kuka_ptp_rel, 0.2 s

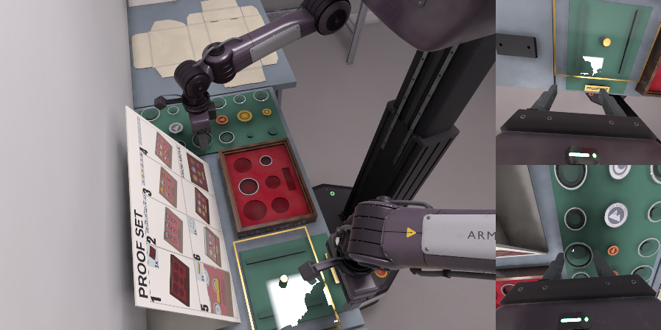R joints 0 1 -4 82 -8 -81 20, 444 -199 42, 0 0 -100, -15 -99 0, 55. L joints 74 66 -123 110 -45 -21 118, 314 308 99, 0 -1 -100, -15 -99 0, 81. Torso joints 942. Base. Camera 562 462 822, -21 -55 -81, -93 37 -1

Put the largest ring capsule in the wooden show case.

R: PTP_REL {A1 -2.48, A2 -0.22, A3 0.60, A4 5.00, A5 -0.38, A6 -2.55, A7 -0.14}
R: GRIP(46.8)
L: PTP_REL {A1 0.00, A2 0.03, A3 0.00, A4 0.05, A5 0.00, A6 -0.04, A7 0.01}
